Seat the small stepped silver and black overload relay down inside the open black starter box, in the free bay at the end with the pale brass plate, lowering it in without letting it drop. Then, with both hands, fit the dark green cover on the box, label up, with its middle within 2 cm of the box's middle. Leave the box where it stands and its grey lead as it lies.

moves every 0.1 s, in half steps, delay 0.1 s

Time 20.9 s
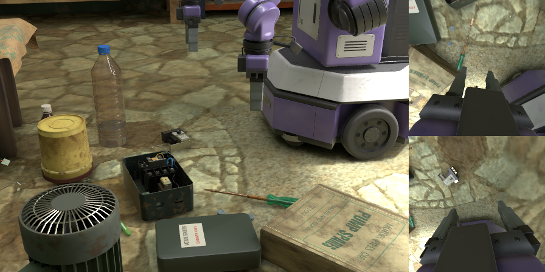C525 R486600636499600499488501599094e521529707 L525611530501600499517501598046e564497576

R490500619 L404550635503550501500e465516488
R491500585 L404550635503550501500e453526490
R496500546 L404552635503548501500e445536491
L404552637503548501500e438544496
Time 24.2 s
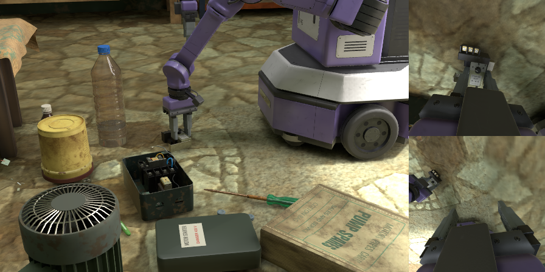C525 R483600656500600500488500599094e530530725 L477661596500600500586500551036e527543575

L500500500500500500490
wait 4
L500482500500494500500
L500462500503488501500
L499424498505474502500
L498394494507462502500
L495378481510446503500
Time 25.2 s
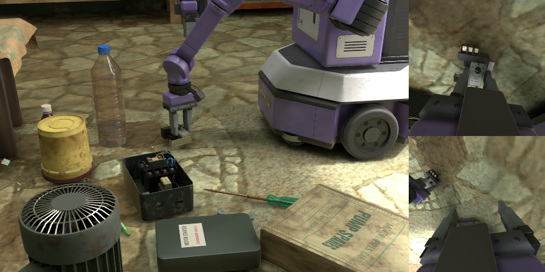C525 R483600656500600500488500599094e529530725 L477654596499600502581500559036e530534574

L491380465511434502500
L487402443514422503500
L484424425516416503500
L482450408516414503500
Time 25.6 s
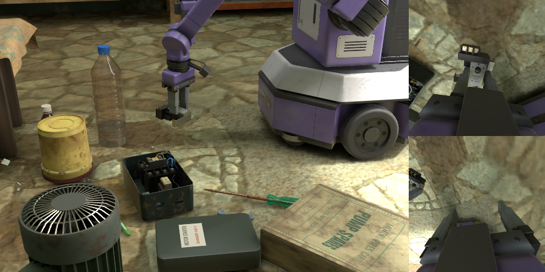C525 R483600657500600500488500599094e529530725 L475635589495600507551496586036e537520567

L479466399516414503500
L478480393514412503500
L477486389515412505500
L476490387515412505500
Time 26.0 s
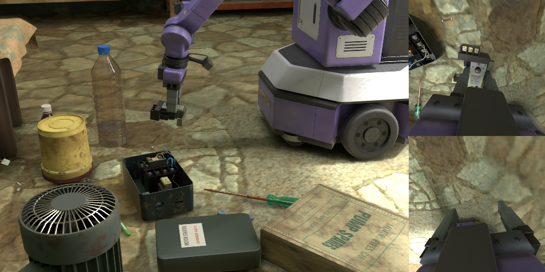C525 R483600656500600500488500599094e529530725 L472629572488598513501487599036e540517559

L478490386515414505500
L477490384514414503500
L477490384512414504500
L476490385513412506500
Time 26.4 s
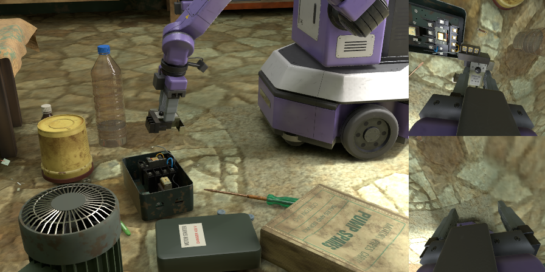C525 R483600656500600500488500599094e529530725 L469628555480597513458479588036e541516553

L477490384513412506500
L477490384515414505500
L479490384515414505500
L480494386515414505500
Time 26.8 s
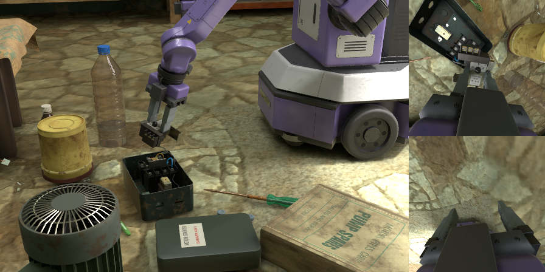C525 R483600656500600500488500599094e529530725 L465626532471595508417471547036e540518547

L481498389514414503500
L484510401512418504500
L485522416512424504500
L490538440510434505500
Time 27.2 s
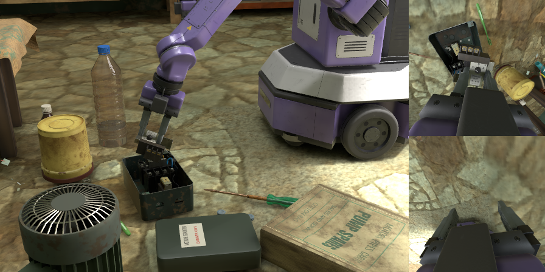C525 R483600656500600500488500599094e529530725 L462627513467594500406467497036e537524545

L494548462508446503500
L497544482505462502500
L497532493503478501500
L499518498500488500500
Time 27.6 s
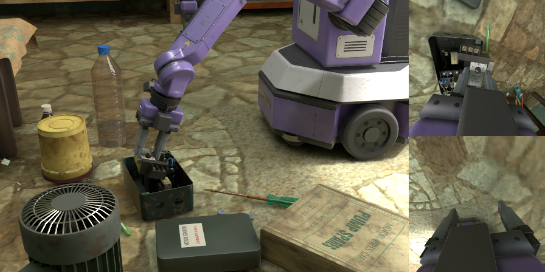C525 R483600656500600500488500599094e529530725 L461634506466594494412466467036e534530545

L500508500500494500500
hold
hold
L500500500
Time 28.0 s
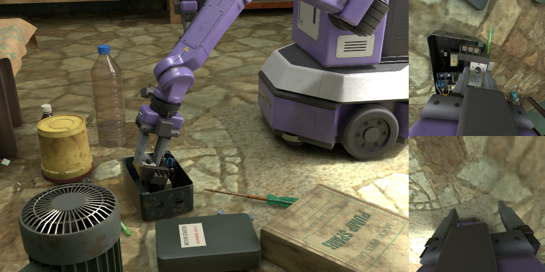C525 R483600656500600500488500599094e529530725 L461636506466594493413466463036e533531546

L502504499
L504508499500498500500
L503510497
L503510497
L501512497500498500500
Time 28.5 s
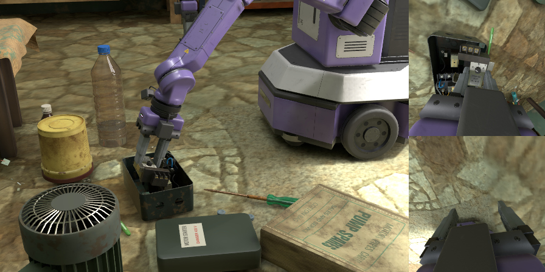C525 R483600656500600500488500599094e529530725 L461638506466594493414466463036e533532545

L501510497
L503508497
L502506495498500501500
L501508497
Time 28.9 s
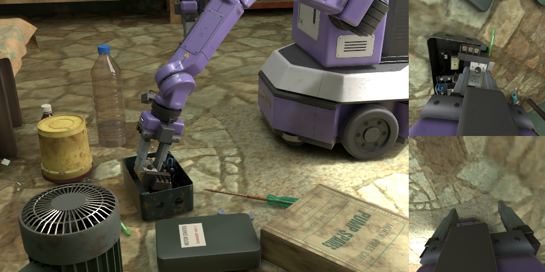C525 R483600656500600500488500599094e530530725 L461640505466594492414466462036e532533544

L501510497496500500500
L500512500495500498500
L501514502492500497500
L500500500500500500500
